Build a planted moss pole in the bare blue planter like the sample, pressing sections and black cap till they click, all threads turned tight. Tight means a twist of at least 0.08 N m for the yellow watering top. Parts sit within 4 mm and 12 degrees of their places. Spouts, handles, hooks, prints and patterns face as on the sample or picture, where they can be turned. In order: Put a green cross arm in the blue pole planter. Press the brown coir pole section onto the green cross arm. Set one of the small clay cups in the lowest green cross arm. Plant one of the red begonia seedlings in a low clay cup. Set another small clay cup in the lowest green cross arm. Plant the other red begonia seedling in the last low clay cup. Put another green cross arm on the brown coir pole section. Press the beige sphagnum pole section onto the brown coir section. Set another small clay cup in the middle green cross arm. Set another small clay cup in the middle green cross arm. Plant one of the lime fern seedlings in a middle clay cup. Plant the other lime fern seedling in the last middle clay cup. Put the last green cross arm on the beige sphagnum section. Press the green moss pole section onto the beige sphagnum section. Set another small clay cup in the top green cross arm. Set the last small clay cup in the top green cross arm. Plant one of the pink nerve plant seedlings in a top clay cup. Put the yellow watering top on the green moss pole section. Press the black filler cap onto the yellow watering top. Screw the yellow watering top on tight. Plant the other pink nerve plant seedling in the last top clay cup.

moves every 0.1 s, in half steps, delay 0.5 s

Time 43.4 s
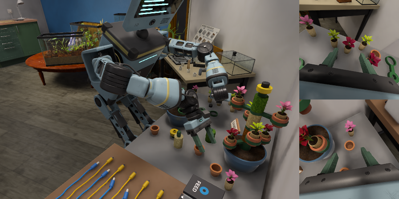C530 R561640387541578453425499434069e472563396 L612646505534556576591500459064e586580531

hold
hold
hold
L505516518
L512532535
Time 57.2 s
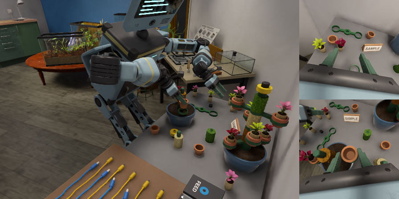C530 R544622455564576506509500400048e463554396 L616636498568563463452500412064e596585593

hold
hold
R500518500501500502500 L516518499498498501500
R501536497 L534536496497498499500
R501544497499500503500 L543544495
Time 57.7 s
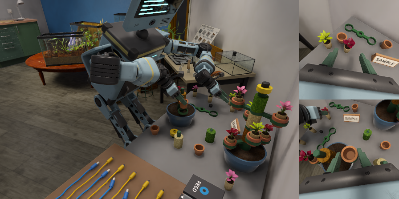C530 R544623455564576506509500400048e463554396 L622645499575564486482500402064e597591580

R500540500 L544540494
R500532500 L535534495e499506488
R500524500 L525524495
R500514500 L512512496
R500506500
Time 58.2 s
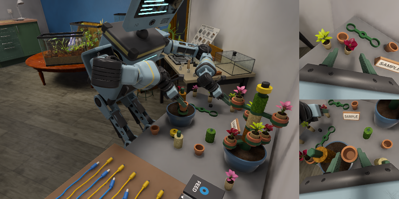C530 R544626455564577507509501400048e464557395 L625649498576564488485499401064e596593578

L500500500
hold
hold
R500500500501500502515 L500500500500500500468
hold
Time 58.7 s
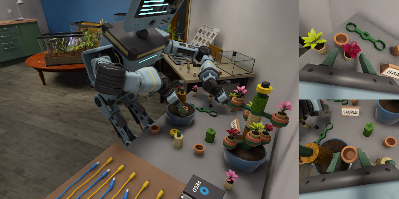C530 R544634455563577506509500400048e467563395 L634657497576564488485499401064e596596576

R500500500500500500500
hold
hold
hold
hold
hold
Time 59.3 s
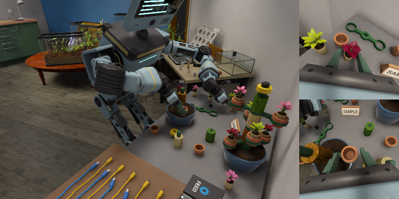C530 R544634455563578507509501400063e467563395 L634657497576564488484499401045e596596576

L500500500500500500497
L500500500500500500496
hold
hold
hold
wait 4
